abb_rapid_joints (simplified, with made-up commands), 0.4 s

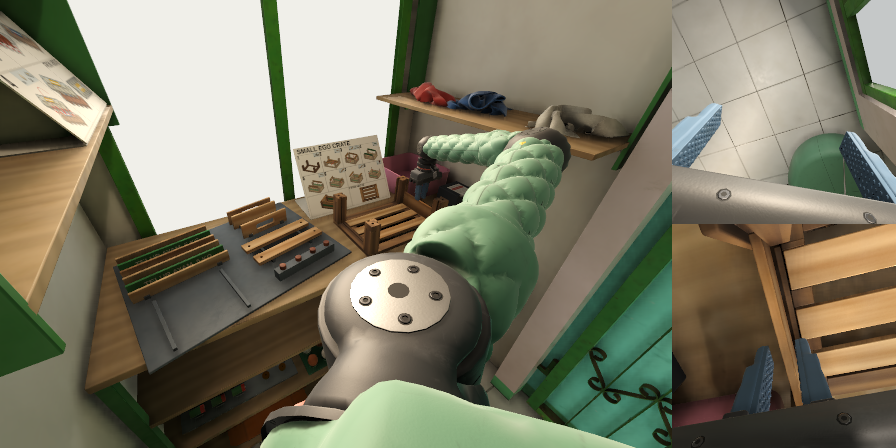R joints 82 116 -106 59 105 -72 -18, 67 -1182 95, -1 -1 -100, 67 74 -2, 22. L joints -16 76 -3 137 58 -91 60, 456 466 51, 6 17 -98, 25 -96 -15, 110. Torso joints 702. Base. Head -72 34. Camera 80 -88 660, 26 -78 -56, -95 -31 0
T_ROB_R: MoveAbsJ [82.2,116.4,-106.3,59.1,104.6,-71.6,-17.6], v10, fine, tool0;
T_ROB_R: g_MoveTo 22.1;
T_ROB_L: MoveAbsJ [-15.6,76.4,-3.1,136.7,58.1,-91.2,60.0], v10, fine, tool0;
T_ROB_L: g_MoveTo 110.0;
Set_torso [702.5];
Set_base [0.0,0.0,0.0];
Set_head [-71.7,34.2];

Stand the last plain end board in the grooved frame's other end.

T_ROB_R: MoveAbsJ [77.1,118.1,-93.9,65.5,100.3,-78.0,-16.4], v300, fine, tool0;
T_ROB_R: g_MoveTo 40.1;
T_ROB_L: MoveAbsJ [-15.1,76.2,-3.6,136.7,58.0,-91.4,59.9], v10, fine, tool0;
Set_base [0.1,0.0,0.0];
